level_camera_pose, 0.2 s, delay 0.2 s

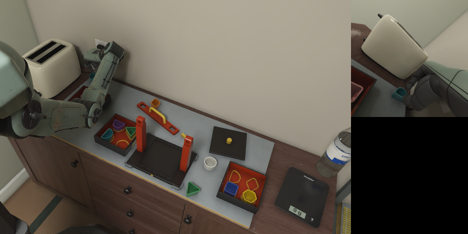R -353 910 1163, -10 96 25, -81 -23 54, 8, tips 20 37 149, 21 75 150, 8 53 90, -13 48 80. Base. Camera 1798, 5 72 69, 100 -7 0
R412727541490596525419477554008t500500500i500500500m500500500r500500500 B500500500

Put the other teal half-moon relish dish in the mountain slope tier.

R411732543489596526419477554008
